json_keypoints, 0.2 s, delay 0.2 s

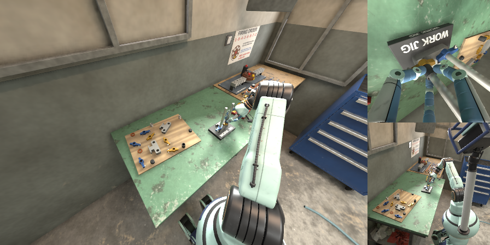R 332 -464 83, 34 47 -82, 54 62 58, 19, tips 0 -15 145, 16 10 148, -16 12 148. Base. Head -37 47. Camera 37 162 709, 55 -42 -73, -61 -80 0
{"arm": {"points": [291.5, -520.3, 180.8, 321.4, -476.1, 71.6, 342.6, -451.9, 94.3], "thumb": [0.0, -14.6, 144.7], "index": [16.0, 9.7, 147.5], "middle": [-16.1, 11.6, 147.6]}, "base": [0.0, 0.0, 0.000], "head": [-0.652, 0.815]}

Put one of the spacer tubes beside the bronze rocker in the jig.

{"arm": {"points": [293.7, -519.7, 178.4, 317.2, -482.4, 62.4, 351.0, -444.1, 98.5], "thumb": [0.0, -30.6, 145.8], "index": [27.0, 15.7, 146.7], "middle": [-25.4, 15.2, 146.7]}}
